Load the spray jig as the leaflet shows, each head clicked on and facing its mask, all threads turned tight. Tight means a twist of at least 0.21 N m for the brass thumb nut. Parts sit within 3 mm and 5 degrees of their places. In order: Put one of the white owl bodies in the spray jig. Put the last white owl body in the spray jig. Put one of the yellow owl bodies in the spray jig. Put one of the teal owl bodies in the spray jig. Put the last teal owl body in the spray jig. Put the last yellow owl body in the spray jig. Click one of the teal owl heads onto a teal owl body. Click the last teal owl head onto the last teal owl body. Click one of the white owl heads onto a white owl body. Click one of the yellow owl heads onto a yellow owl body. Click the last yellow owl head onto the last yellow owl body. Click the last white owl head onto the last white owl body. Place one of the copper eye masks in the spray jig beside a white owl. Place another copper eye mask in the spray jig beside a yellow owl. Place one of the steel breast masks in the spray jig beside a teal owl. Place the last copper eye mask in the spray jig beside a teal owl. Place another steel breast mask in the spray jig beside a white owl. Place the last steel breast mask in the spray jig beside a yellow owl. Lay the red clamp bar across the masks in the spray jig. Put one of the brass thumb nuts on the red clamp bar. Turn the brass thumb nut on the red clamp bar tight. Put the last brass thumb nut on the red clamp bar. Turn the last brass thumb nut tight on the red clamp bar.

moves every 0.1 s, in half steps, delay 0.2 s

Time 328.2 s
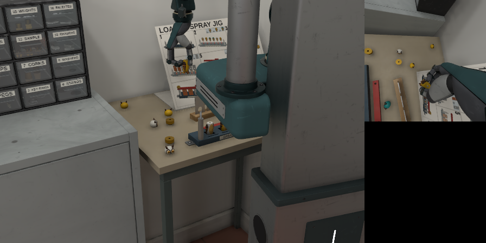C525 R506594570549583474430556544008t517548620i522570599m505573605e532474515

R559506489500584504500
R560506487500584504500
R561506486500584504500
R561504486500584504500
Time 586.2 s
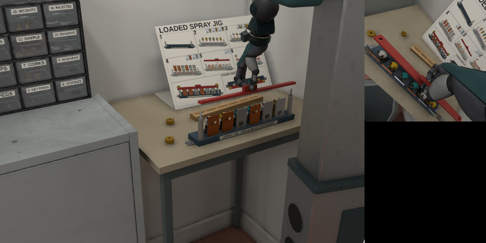C525 R551603536525591466454542578007t519556615i523577603m505579608e549456547

R496514465512500508500
R497522483505500504500
R498516495
hold
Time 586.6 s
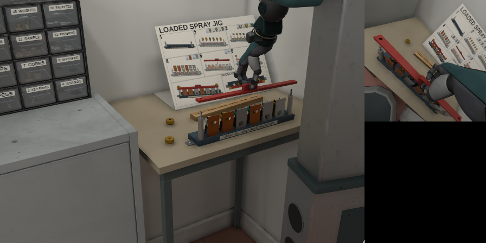C525 R550602526518595476451530582007t519556615i523577603m505579608e543461546

hold
hold
R500502500504500502500
R502504501505500502500
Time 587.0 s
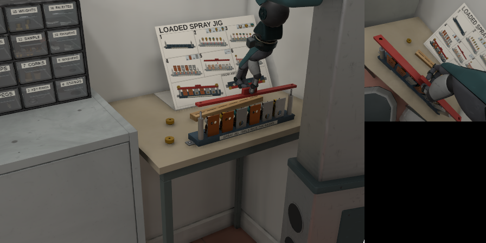C525 R549603526518595476451530582007t519556615i523577603m505579608e543462546

R502506501
R500506500
R500508500
R500510500
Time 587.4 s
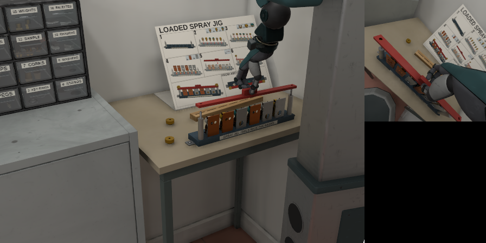C525 R550604526517596478451528583007t519556615i523577603m505579608e543464546

R500512500
R500512500
R500512500
R500512500
